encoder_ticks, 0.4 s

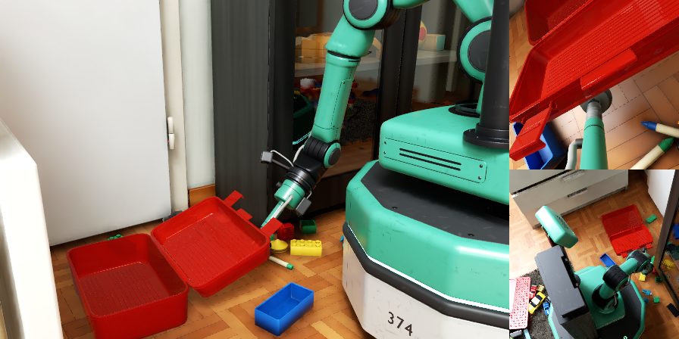R joints -20 28 71 69 -83 -46 -132, 365 314 62, -5 75 -66, 85 -33 -42, 40. Torso joints 32. Camera -382 799 548, 78 -53 -33, -56 -83 0
1826,2368,2850,2832,1101,1527,547,40,32

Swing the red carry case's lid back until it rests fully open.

1865,2343,2864,2849,1034,1591,474,40,33
